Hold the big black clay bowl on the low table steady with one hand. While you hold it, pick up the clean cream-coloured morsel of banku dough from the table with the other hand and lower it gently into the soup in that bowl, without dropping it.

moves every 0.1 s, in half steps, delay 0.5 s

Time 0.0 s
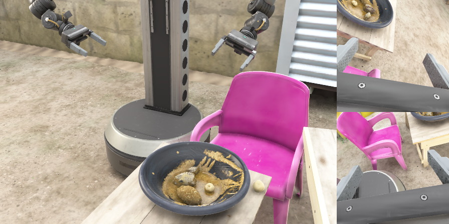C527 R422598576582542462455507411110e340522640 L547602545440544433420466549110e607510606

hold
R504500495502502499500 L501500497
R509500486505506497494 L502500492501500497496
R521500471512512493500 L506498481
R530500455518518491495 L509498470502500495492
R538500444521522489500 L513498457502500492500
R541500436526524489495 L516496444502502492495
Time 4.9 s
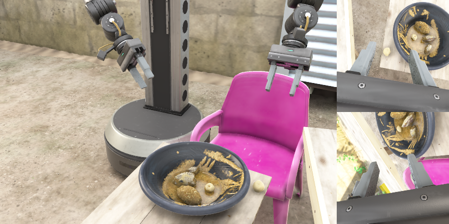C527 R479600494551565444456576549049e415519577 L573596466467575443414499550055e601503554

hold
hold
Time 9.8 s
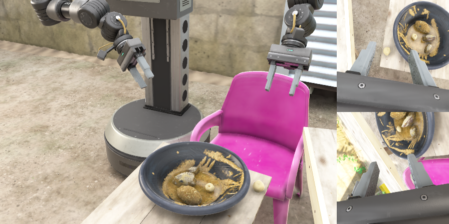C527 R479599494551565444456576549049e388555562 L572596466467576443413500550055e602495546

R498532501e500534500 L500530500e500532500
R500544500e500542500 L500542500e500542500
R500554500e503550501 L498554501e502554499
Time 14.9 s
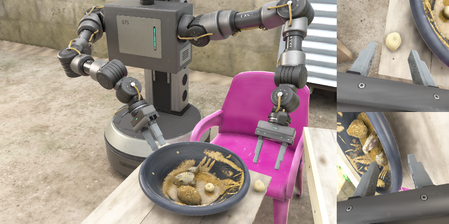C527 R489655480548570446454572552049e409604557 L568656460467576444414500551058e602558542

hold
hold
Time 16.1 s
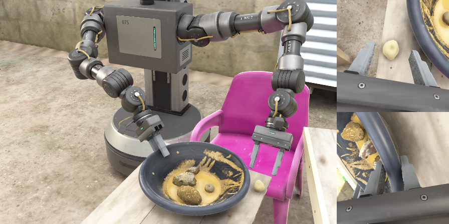C527 R491659477547570446454572553026e414605558 L566658457467576444414500551058e601561540

L492534489
L490542485
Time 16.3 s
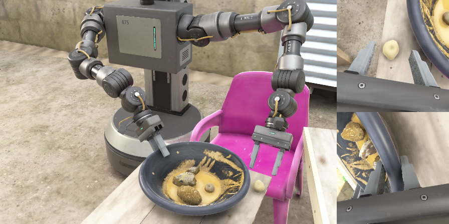C527 R491659477547570446454572553026e414605558 L566658457467575444414500551058e601561540

L493542486
L493532488
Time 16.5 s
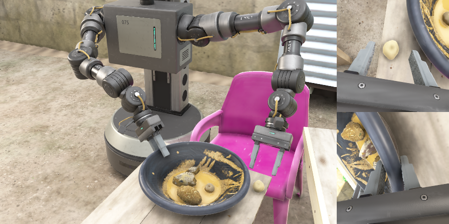C527 R491659477547570446454572553026e414605558 L565658457467575444414500551058e601561539

L495524491
L495518496
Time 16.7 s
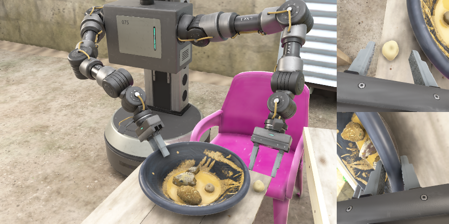C527 R491659477547570446454572553026e414605558 L565660456467576444414500551058e601565538

hold
L497502499
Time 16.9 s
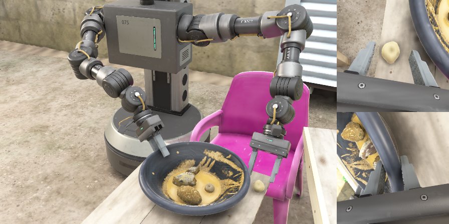C527 R491659477547570446454571553026e413605558 L564665454467576444414500551058e601569536

hold
L500498500500500500469
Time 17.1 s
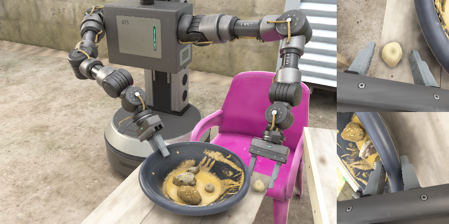C527 R491659477547570446454571553026e414605558 L563669453467576444414500551058e600571534

hold
hold
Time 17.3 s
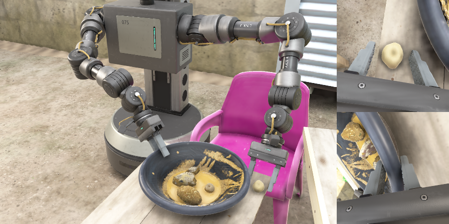C527 R491659477547570446454571553026e414605558 L563671452467576444414500551058e599572533

hold
hold
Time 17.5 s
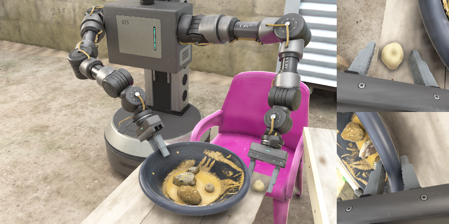C527 R491659477547570446454571553026e414605558 L563671452467575444414500551058e599572533

L500500500500500500495
hold
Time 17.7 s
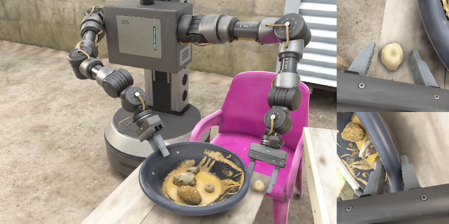C527 R491659477547570446454571553026e414605558 L563670452467576444414500551058e599572533

hold
L500494500
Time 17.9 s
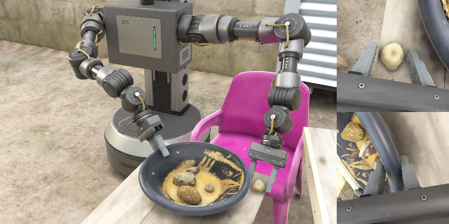C527 R491659477547570446454571553026e414605558 L563670452467576444414500551037e599572533

L500484500
L500466500502500499500
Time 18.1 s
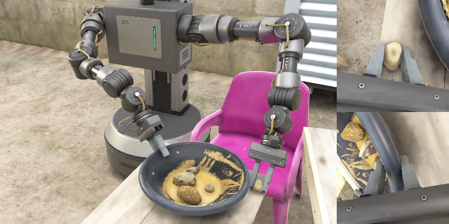C527 R491659477547570446454571553026e414605558 L563670452467576444414500551025e599572533

L498448501504498498500
L496432500505496497500
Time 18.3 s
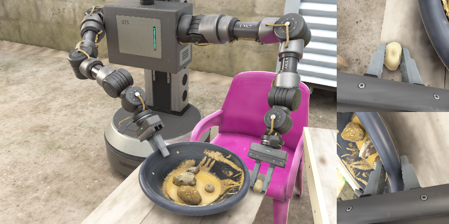C527 R491659477547570446454571553026e414605558 L563670452467576444414500551025e599572533

L491426500509496495500e482432505
L487424500511494494500e470424500
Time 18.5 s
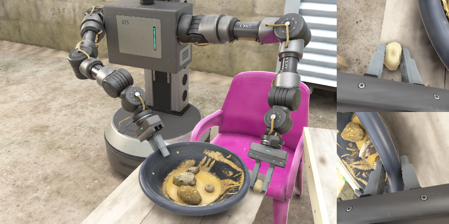C527 R491659477547570446454571553026e414605558 L563670452467576444414500551025e599571534

L481428503512494493500
L481440503511494494500
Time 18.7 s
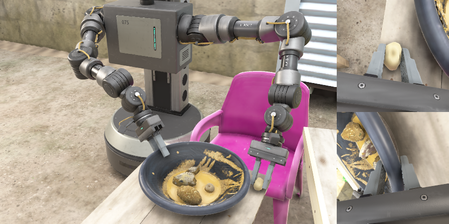C527 R491659477547570446454571553026e414605558 L563666452467576444414500551025e600568535

L486460503509496495500
L492480502505498497500
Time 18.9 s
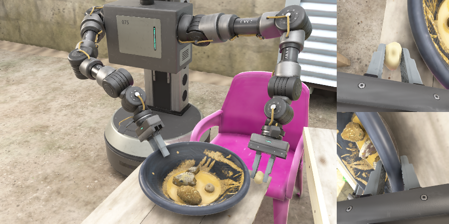C527 R491659477547570446454571553026e414605558 L562658452469578445413500549025e598561536

hold
hold
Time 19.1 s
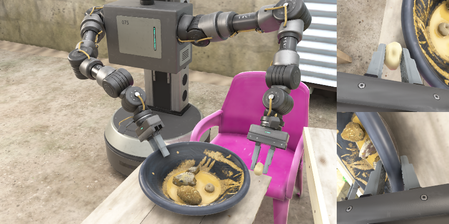C527 R491659477547570446454571553026e414605558 L561650452471580448412499547025e595553536

L500498500500500500500
hold
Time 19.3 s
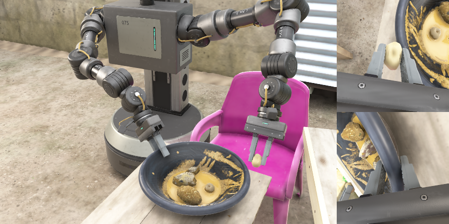C527 R491659477547570446454571553026e414605558 L559645453474583450411500546025e592548536

L491498500502498499500
L479500502504498498500
